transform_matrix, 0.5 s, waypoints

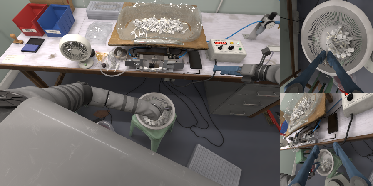R 672 -143 883, 38 67 -63, 45 -73 -50, 50. L 458 125 580, 40 15 -91, -85 -32 -42, 4. Camera 82 29 1412, 47 22 -85, 42 -91 0
right matrix: 0.805 0.454 0.383 0.672 0.094 -0.734 0.672 -0.143 0.586 -0.505 -0.634 0.883; gripper: 0.050
left matrix: 0.358 -0.845 0.396 0.458 -0.934 -0.324 0.153 0.125 -0.002 -0.425 -0.905 0.580; gripper: 0.004

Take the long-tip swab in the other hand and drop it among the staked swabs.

right matrix: 0.805 0.455 0.381 0.672 0.095 -0.733 0.674 -0.143 0.586 -0.506 -0.633 0.883
left matrix: 0.357 -0.845 0.397 0.460 -0.934 -0.324 0.150 0.126 0.002 -0.424 -0.905 0.576; gripper: 0.032
